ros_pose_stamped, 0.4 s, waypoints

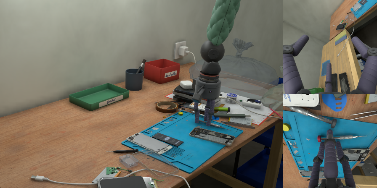R 131 -556 22, 0 0 -100, -71 70 0, 34. L 456 29 280, 26 -95 -18, -91 -17 -38, 102. Camera 1168 79 564, -69 -62 -36, -68 73 5
right_pose: {position: {x: 0.1312, y: -0.5560, z: 0.0215}, orientation: {x: -0.385, y: 0.923, z: -0.001, w: 0.001}}
right_gripper: {position: 0.0341}
left_pose: {position: {x: 0.4560, y: 0.0295, z: 0.2805}, orientation: {x: 0.507, y: -0.578, z: 0.574, w: 0.280}}
left_gripper: {position: 0.1020}

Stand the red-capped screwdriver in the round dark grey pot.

right_pose: {position: {x: 0.1304, y: -0.5537, z: 0.0157}, orientation: {x: -0.381, y: 0.925, z: 0.000, w: 0.001}}
right_gripper: {position: 0.0001}
left_pose: {position: {x: 0.4561, y: 0.0292, z: 0.2804}, orientation: {x: 0.507, y: -0.578, z: 0.575, w: 0.280}}
